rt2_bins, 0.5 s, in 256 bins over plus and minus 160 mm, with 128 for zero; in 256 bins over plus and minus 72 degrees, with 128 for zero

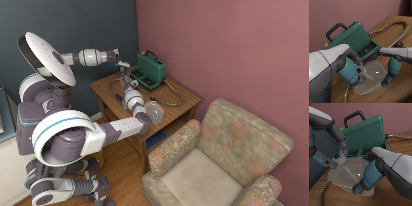R 744 475 811, -1 79 -61, 100 1 0, 93, tips 22 1 154, 30 117 157, 6 111 155. L 744 524 904, 0 1 -100, -100 6 0, 37, tips 22 -27 153, 31 -83 154, 6 -85 154. Base. Camera 119 -726 1797, 45 57 -68, 79 -62 0

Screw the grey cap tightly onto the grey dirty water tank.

0 128 128 128 128 128 128 88 128 128 128 128 128 128 128 128 128 126 128 128 127 128 66 208 128 128 128 128 128 128 128 128 128 128 128 128
